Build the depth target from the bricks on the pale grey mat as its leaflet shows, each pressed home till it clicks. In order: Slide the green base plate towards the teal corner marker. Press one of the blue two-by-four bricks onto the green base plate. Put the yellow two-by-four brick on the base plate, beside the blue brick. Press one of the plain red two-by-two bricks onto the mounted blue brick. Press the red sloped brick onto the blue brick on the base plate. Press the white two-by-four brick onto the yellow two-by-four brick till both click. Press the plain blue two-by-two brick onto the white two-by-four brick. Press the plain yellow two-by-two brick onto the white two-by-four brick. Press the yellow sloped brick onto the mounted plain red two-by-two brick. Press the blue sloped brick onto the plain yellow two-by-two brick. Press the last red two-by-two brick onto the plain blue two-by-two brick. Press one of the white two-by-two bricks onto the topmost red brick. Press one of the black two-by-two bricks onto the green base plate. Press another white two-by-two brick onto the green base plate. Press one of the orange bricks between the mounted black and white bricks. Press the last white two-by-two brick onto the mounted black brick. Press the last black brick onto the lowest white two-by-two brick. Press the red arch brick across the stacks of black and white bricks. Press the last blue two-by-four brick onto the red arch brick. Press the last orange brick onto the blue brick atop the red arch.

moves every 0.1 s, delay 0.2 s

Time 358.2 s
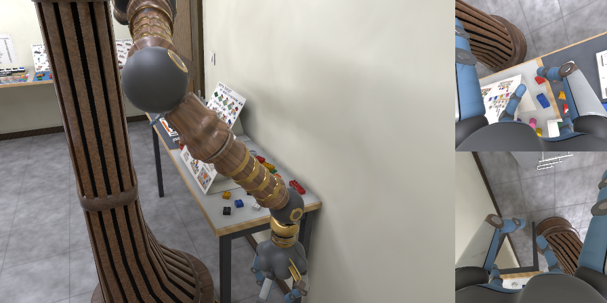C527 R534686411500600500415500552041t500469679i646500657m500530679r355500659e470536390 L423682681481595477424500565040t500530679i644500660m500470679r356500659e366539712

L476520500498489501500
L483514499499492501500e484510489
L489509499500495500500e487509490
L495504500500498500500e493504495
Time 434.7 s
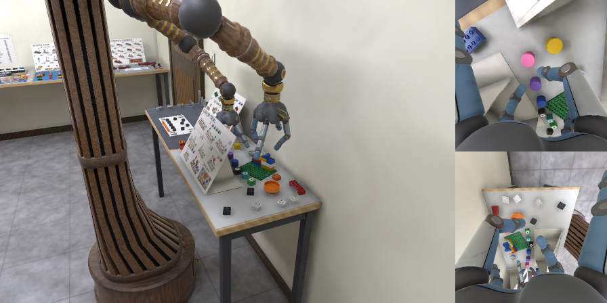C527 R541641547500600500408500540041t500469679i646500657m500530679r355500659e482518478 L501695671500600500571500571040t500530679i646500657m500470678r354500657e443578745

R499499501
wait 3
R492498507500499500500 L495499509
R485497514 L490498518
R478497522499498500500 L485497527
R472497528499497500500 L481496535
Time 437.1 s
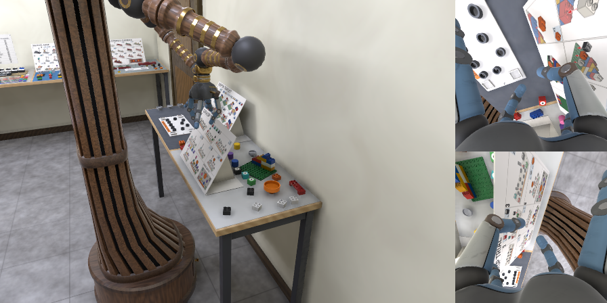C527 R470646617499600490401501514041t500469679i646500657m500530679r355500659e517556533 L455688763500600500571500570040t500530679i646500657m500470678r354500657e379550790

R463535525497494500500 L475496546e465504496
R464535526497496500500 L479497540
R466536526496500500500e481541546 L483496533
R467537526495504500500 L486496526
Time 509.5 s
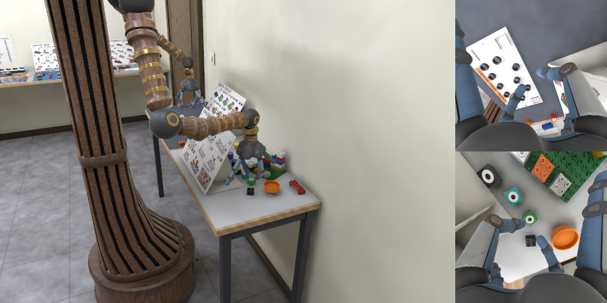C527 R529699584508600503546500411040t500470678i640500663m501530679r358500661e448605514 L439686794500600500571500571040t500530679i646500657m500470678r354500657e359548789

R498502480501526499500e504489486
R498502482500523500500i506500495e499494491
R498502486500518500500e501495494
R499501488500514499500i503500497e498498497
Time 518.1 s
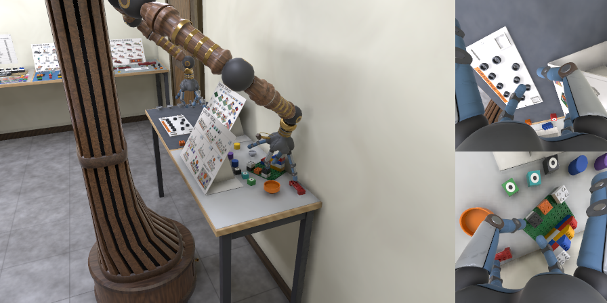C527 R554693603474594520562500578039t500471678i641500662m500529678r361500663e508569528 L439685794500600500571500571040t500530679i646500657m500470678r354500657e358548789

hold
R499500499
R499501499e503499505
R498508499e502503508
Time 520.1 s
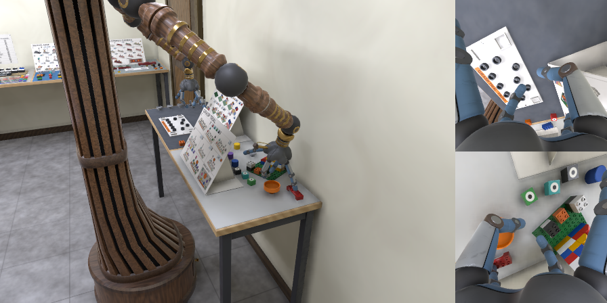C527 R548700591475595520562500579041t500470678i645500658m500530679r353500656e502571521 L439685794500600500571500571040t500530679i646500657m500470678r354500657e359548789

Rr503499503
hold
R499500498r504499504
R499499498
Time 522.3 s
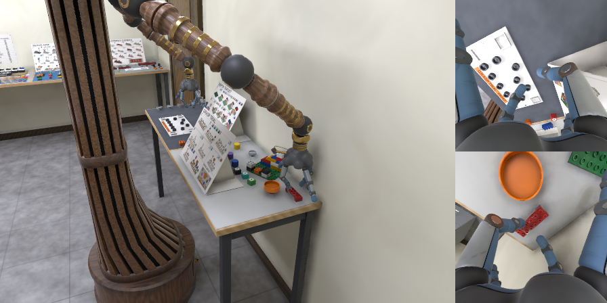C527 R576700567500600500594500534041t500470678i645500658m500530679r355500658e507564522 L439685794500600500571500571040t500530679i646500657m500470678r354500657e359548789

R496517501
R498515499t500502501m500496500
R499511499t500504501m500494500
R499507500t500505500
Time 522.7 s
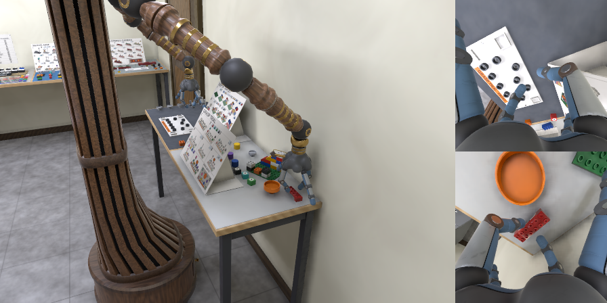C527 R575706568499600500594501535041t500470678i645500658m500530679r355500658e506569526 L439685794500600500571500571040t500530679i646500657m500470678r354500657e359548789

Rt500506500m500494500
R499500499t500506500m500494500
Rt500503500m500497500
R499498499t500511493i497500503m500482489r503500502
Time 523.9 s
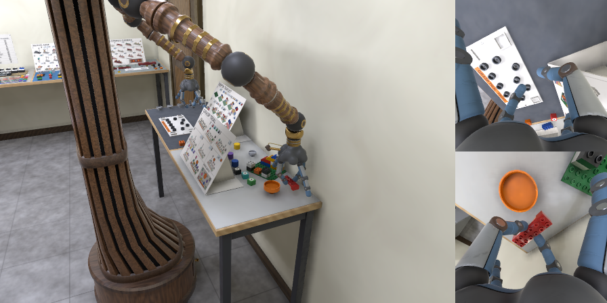C527 R567696578501600500590500545024t500478678i632500667m500521678r368500668e509560521 L439685794500600500571500571040t500530679i646500657m500470678r354500657e358548789

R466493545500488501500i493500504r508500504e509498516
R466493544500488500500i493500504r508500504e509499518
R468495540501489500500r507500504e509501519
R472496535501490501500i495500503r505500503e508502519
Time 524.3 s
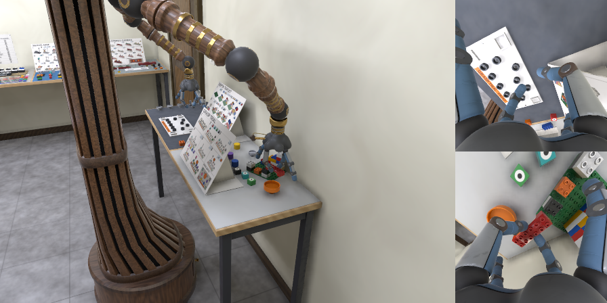C527 R553693598500600499580500561024t500478678i624500672m500521678r378500673e513559526 L439686794500600500571500571040t500530679i646500657m500470678r354500657e359548789

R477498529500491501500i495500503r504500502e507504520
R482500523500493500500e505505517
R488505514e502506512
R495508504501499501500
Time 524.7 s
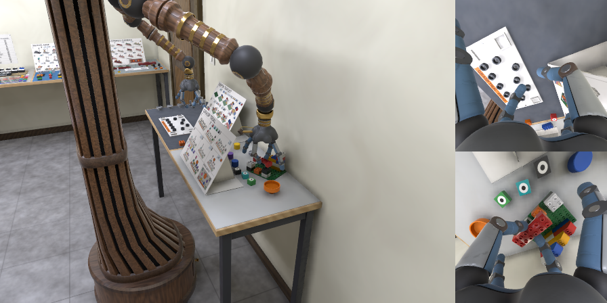C527 R541691614500600499570500572024t500478678i618500676m500521678r384500677e516560534 L439686794500600500571500571040t500530679i646500657m500470678r354500657e359548789

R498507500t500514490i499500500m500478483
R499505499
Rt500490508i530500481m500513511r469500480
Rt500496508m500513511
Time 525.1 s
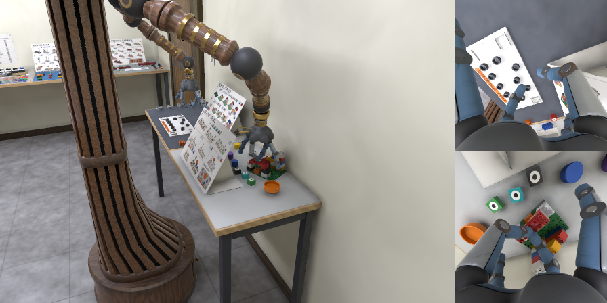C527 R539694616500600500568500573000t500491672i616500677m500504668r385500677e515562536 L439686794500600500571500571040t500530679i646500657m500470678r354500657e359548789

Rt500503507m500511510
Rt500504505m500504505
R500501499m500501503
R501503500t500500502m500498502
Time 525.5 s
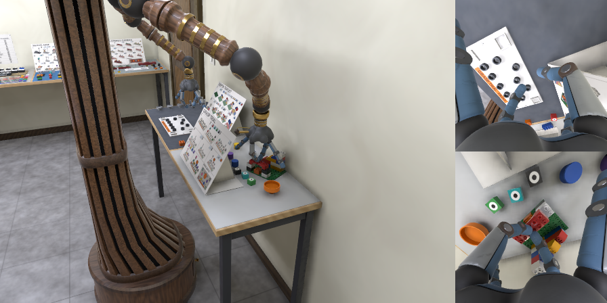C527 R539693616500600500568500573000t500493677i644500660m500511677r355500658e515561535 L438686794500600500571500571040t500530679i646500657m500470678r354500657e359548789

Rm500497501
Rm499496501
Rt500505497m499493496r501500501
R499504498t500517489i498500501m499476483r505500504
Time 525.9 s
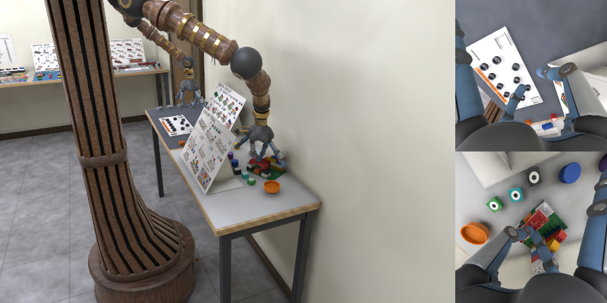C527 R539693617500600500568500573000t500494679i644500659m500509679r354500657e516561535 L439686794500600500571500571040t500530679i646500657m500470678r354500657e359548789

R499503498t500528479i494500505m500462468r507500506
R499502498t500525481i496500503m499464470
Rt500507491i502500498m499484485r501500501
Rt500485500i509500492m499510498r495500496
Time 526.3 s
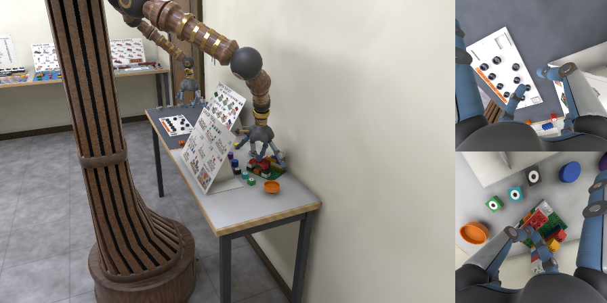C527 R539693617500600500568500573000t500496678i637500665m501508678r360500662e515561535 L439686794500600500571500571040t500530679i646500657m500470678r354500657e359548789

Rt500476501m499522501r494500495
R499499499t500478503i508500493r495500496
Rt500486502i506500495m500516504
Ri503500497
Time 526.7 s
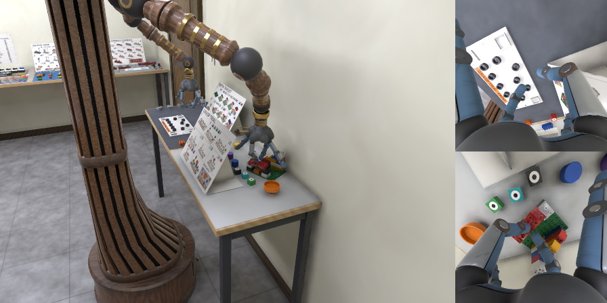C527 R539693616500600500568500573029t500475678i641500662m500524677r355500658e515561535 L439685794500600500571500571040t500530679i646500657m500470678r354500657e359548789

Ri505500496
hold
hold
hold
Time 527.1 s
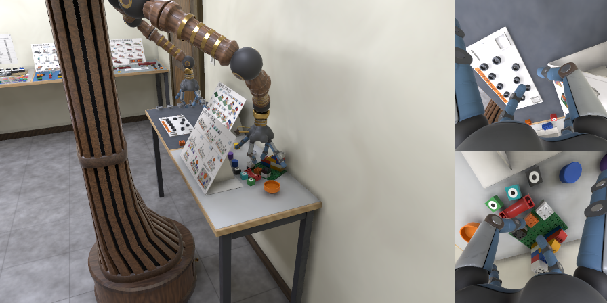C527 R539693616500600500568500573040t500470679i643500660m500530679r354500658e515561535 L439686794500600500571500571040t500530679i646500657m500470678r354500657e359548789

hold
R496499502502502502500
R493498506504505504500
R489497509506508506500
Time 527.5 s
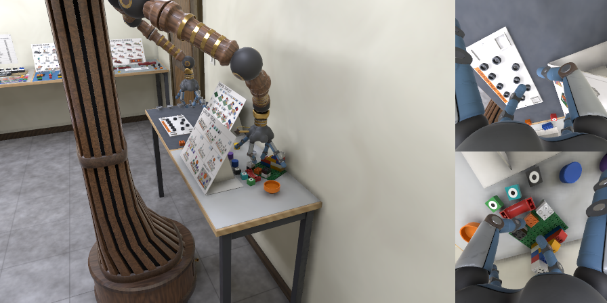C527 R538693617498600501569500572040t500470679i644500659m500530679r354500658e515561535 L439686794500600500571500571040t500530679i646500657m500470678r354500657e358548789

R485496512509511507500
R482495516511513508500
R480495518513515509500e483516485
R480495518514515509500
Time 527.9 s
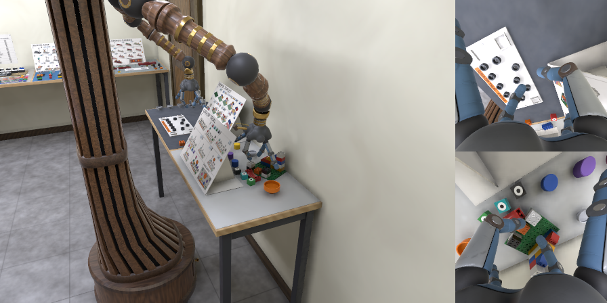C527 R532691623489598515580500560040t500470679i644500659m500530679r354500658e510566530 L439686794500600500571500571040t500530679i646500657m500470678r354500657e358548789

R482495515513513507500
R484496512511510505500
R488497509509508504500
R492498507506506503500
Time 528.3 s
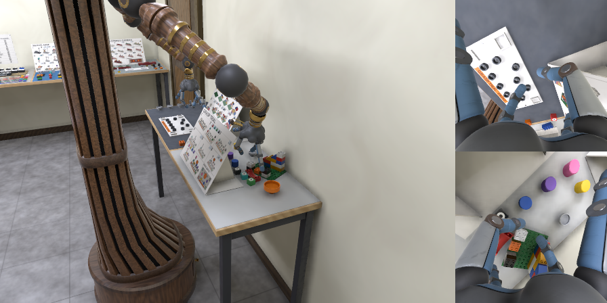C527 R524689632484592535590500543040t500470679i644500659m500530679r354500658e501574522 L439685794500600500571500571040t500530679i646500657m500470678r354500657e359548789

R494499504504504502500
hold
R499499499
hold
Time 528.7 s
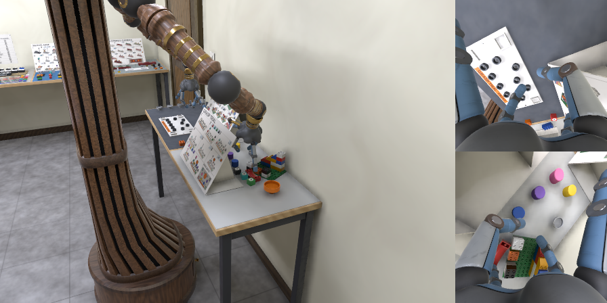C527 R522689634483589542593500537040t500470679i644500659m500530679r354500658e497577520 L439686794500600500571500571040t500530679i646500657m500470678r354500657e359548789

hold
hold
hold
R499500498
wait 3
R499506500
R498512500
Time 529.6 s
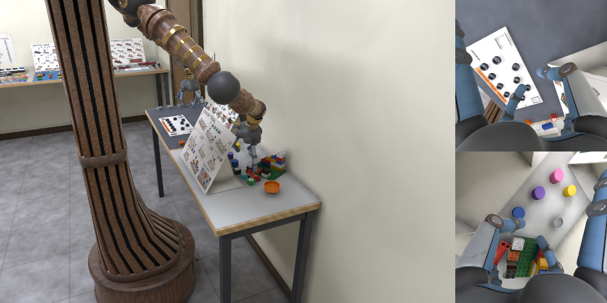C527 R522689634483589542593500537040t500470679i644500659m500530679r354500658e497577519 L439686794500600500571500571040t500530679i646500657m500470678r354500657e359548789

R498513500
R499510499
R499506499
R500504498
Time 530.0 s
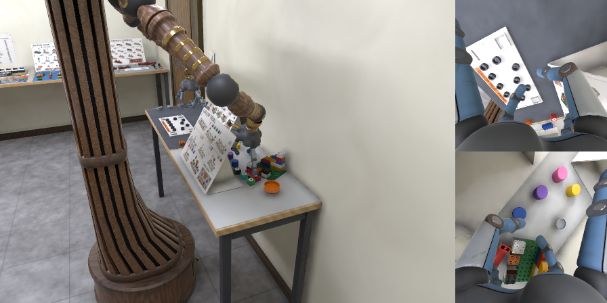C527 R521694635483589542593500537040t500470679i644500659m500530679r354500658e496580522 L439686794500600500571500571040t500530679i646500657m500470678r354500657e359548789

R501502497e502499502
R502500495e502498500
R505499492e501498498
R507499489e500498497
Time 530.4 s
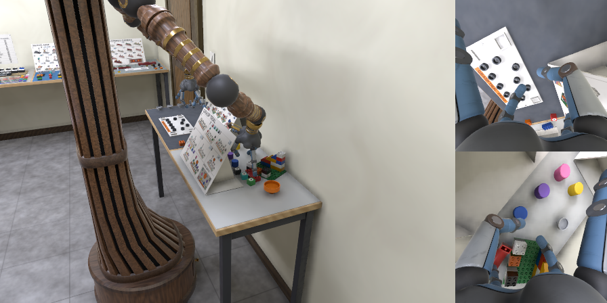C527 R522695634483589542593500537040t500470679i644500659m500530679r354500658e496580522 L439686794500600500571500571040t500530679i646500657m500470678r354500657e359548789

R509499486e499497496
R510500485e499497496
R510500486e500498497
R508500488e500498498
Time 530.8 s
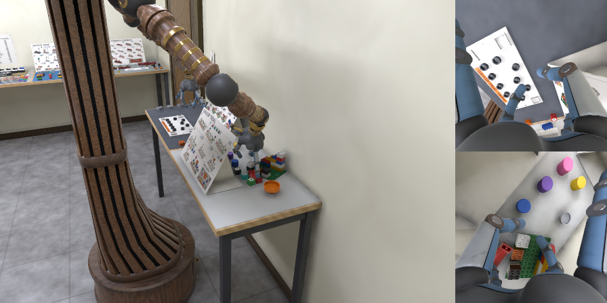C527 R526695628483589542593500537040t500470679i644500659m500530679r354500658e495579519 L439685794500600500571500571040t500530679i646500657m500470678r354500657e359548789

R505499491e500498499
R503499494e500499500
R501497497e501499500
R499494499e502498499
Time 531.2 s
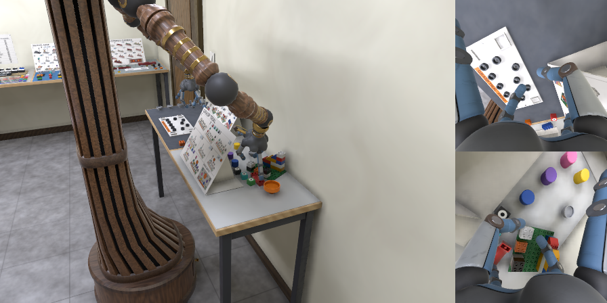C527 R529695625483589542593500537040t500470679i644500659m500530679r354500658e495578518 L439686794500600500571500571040t500530679i646500657m500470678r354500657e359548789

R498489500e503495498
R499486500e503493497
R500490499e502496498
Re501499501
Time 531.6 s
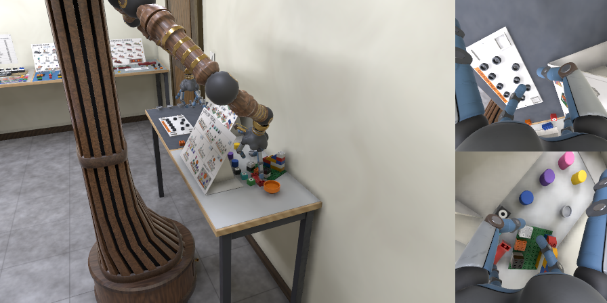C527 R529691625484589542593500537040t500470679i644500659m500530679r354500658e496576516 L439685794500600500571500571040t500530679i646500657m500470678r354500657e359548789

hold
hold
hold
hold
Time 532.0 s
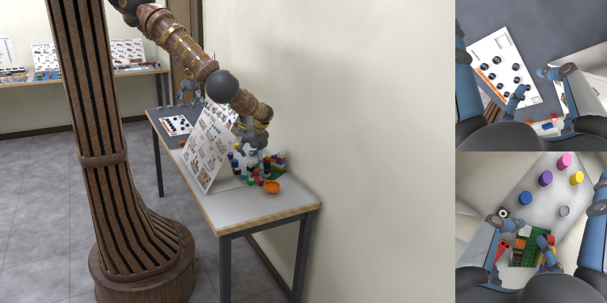C527 R529690625483589542593500537040t500470679i644500659m500530679r354500658e496575516 L439686794500600500571500571040t500530679i646500657m500470678r354500657e359548789

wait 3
R501496493498499499500
R504493485495498498500
R508495476492497496500
R510499467489496495500e514480498
R513504458486495494500e516478500
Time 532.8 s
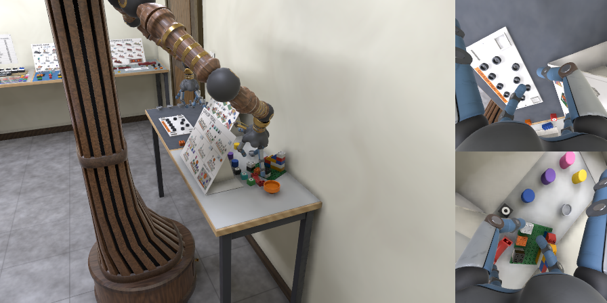C527 R530689620485592537592500539040t500470679i644500659m500530679r354500658e498571514 L439686794500600500571500571040t500530679i646500657m500470678r354500657e359548789

R516507453484494493500e515479502
R514511455484494493500e512485504
R512513461486495493500e509491506
R509515470490496494500e506498507
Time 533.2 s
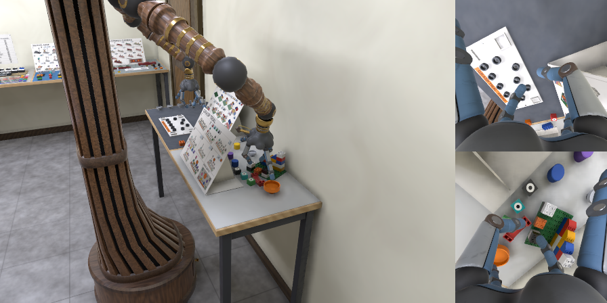C527 R537691601492598516589500546040t500470679i644500659m500530679r354500658e503562514 L439685794500600500571500571040t500530679i646500657m500470678r354500657e359548789

R506517478493497495500e504503508
R502515488495498497500
R501511495
R500505498
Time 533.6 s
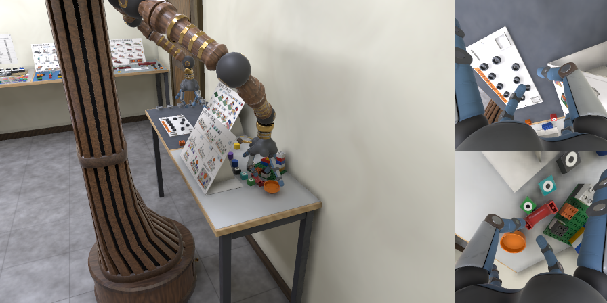C527 R541699589499600502586500551040t500470679i644500659m500530679r354500658e505562516 L439686794500600500571500571040t500530679i646500657m500470678r354500657e359548789

hold
hold
R499507499500501500500
R499515499500502500500
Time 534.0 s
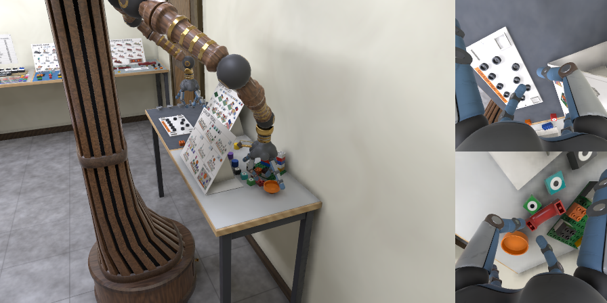C527 R541701588500600500586500552040t500470679i644500659m500530679r354500658e504563516 L439686794500600500571500571040t500530679i646500657m500470678r354500657e359548789

R499516500e492519506
R500514499t500503500i502500498m500497500e487522503
R499511499t500505500m500495500e490517503
R499507499t500505500e497508504
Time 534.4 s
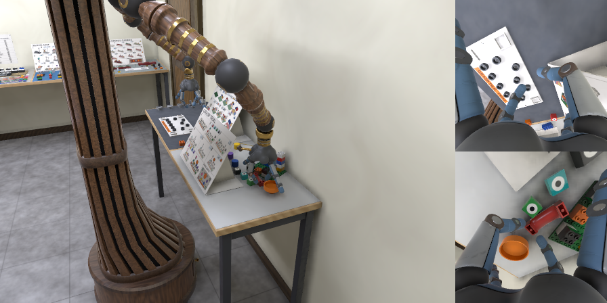C527 R541707588500600500587500550040t500470679i644500659m500530679r354500658e501570518 L439686794500600500571500571040t500530679i646500657m500470678r354500657e359548789

R500503499t500505500i502500498m500495500
Rt500505500m500495500
Rt500501500m500499500
Rt500511494i501500499m500483491r502500502
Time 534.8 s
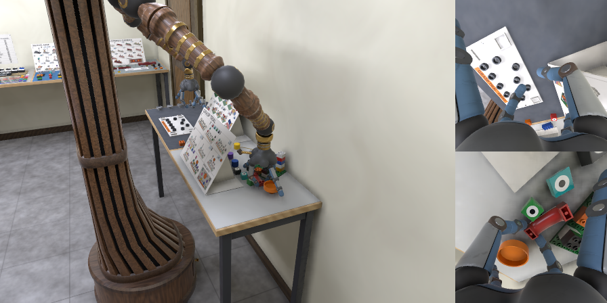C527 R541709588500600500587500550030t500476679i643500660m500525679r354500658e500572519 L439685794500600500571500571040t500530679i646500657m500470678r354500657e359548789

Rt500523486i498500502m500467478r506500505
Rt500531478i494500505m500457466r507500506
R499498499t500529480i492500506m500458468r508500506
R499496499t500530480i491500506m499458469r508500506
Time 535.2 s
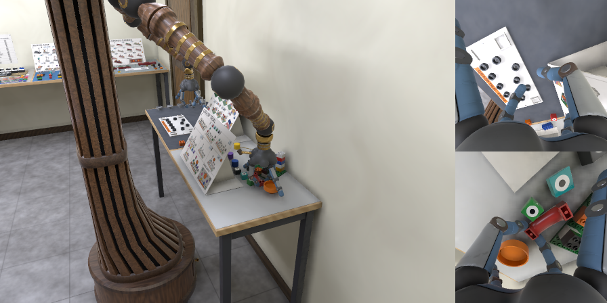C527 R541710588500600500587500550025t500478678i640500663m501523678r359500662e500572519 L439686794500600500571500571040t500530679i646500657m500470678r354500657e359548789

R499492499t500529481i494500504r508500506
R499488499i498500501r508500505
R500484499i502500499r508500505
R500481499i503500498r508500505
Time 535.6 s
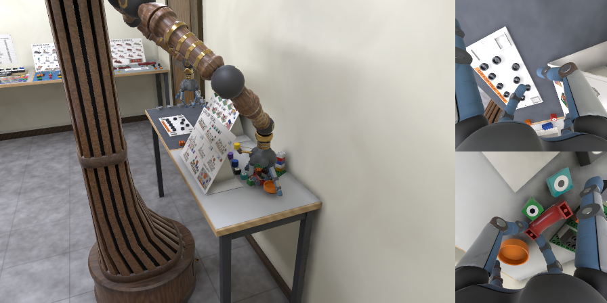C527 R541707588500600500587500550025t500479678i627500672m501523678r367500668e500571517 L439686794500600500571500571040t500530679i646500657m500470678r354500657e359548789

R499481500r508500505
R499482499r508500505
R499486499e504491498
R499491499e504493500
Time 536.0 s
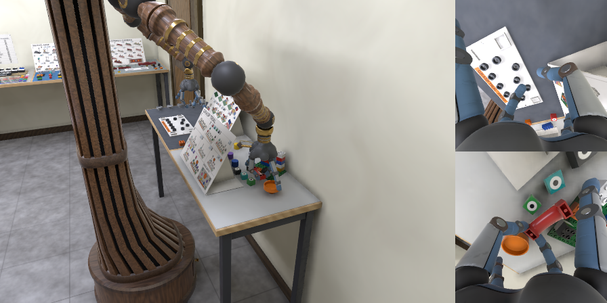C527 R541698588500600500587500550025t500479678i626500673m501523678r377500674e500566513 L439685794500600500571500571040t500530679i646500657m500470678r354500657e359548789

hold
Rm497458469r500500499
R499499500
hold
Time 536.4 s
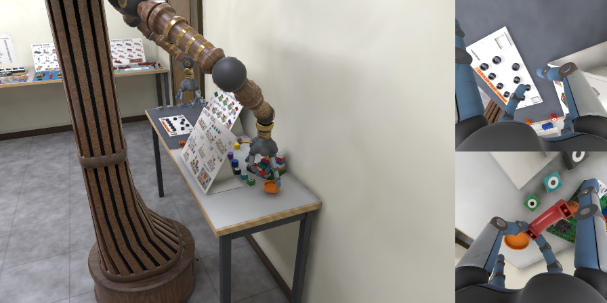C527 R541696588500600500587500550025t500479678i626500673m501523678r380500676e501564513 L439686794500600500571500571040t500530679i646500657m500470678r354500657e359548789

R499499498r503500501
R499500492500496500500
R498500486500491500500
R498500479501486500500
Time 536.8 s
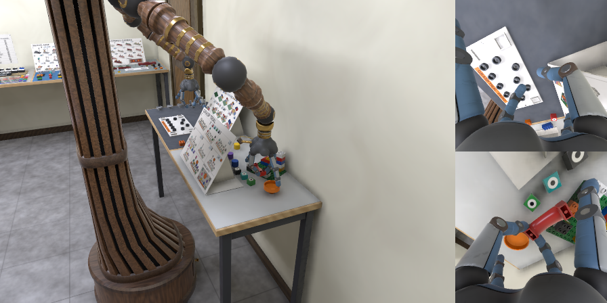C527 R541696587500600500585500552025t500479678i626500673m500523678r383500676e501564512 L439686794500600500571500571040t500530679i646500657m500470678r354500657e359548789

R498499472501481500500
R497499464500477501500e490492482
R496500459500474501500e480500477
R497500457500472501500e478501477
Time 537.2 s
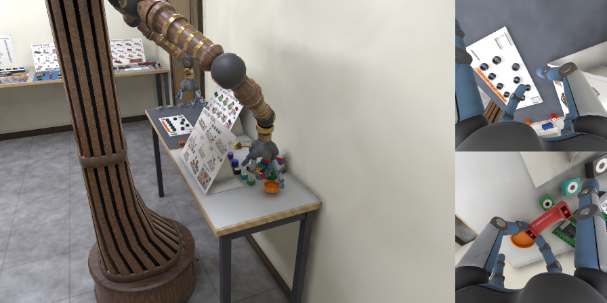C527 R540696577500600501571500571025t500479678i626500673m500523678r384500677e498559505 L439685794500600500571500571040t500530679i646500657m500470678r354500657e359548789

R497500457500472501500e477501478
R497502457500472500500e477503480
R496503459499473500500e479502483
R496505462499475500500e480505487
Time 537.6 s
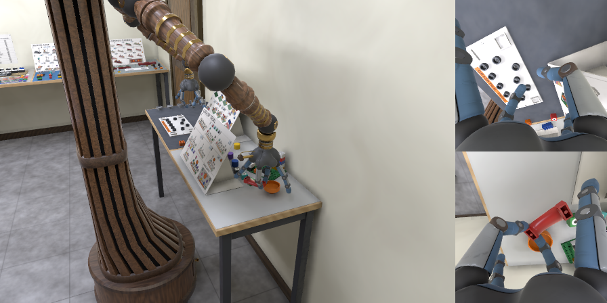C527 R539696558498600500534500594025t500479678i626500673m500523678r384500677e487560494 L439685794500600500571500571040t500530679i646500657m500470678r354500657e359548789

R497508467500477501500e483506491
R498514475500483501500m499458468e487512498
R498518485499490500500e489518503
R499516493499495499500e493516505
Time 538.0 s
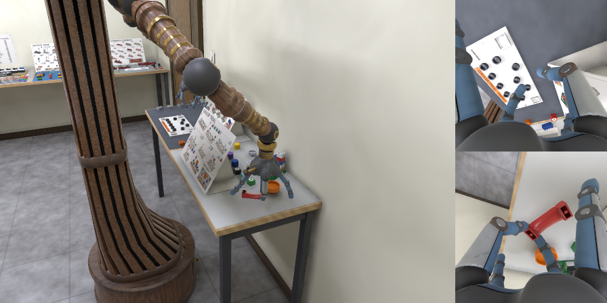C527 R538699542497600500498500600025t500479678i626500673m500523678r384500677e479562490 L439685794500600500571500571040t500530679i646500657m500470678r354500657e359548789

R499512498
R499510499
R499511500
R499508500
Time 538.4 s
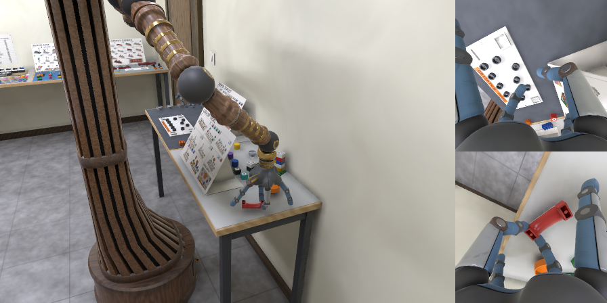C527 R537706540498600499491501600025t500479678i626500673m500523678r384500677e477568492 L439685794500600500571500571040t500530679i646500657m500470678r354500657e359548789

R499505500
R499502500
Rt500522487i502500498m500466478
Rt500508496i501500499m500488494
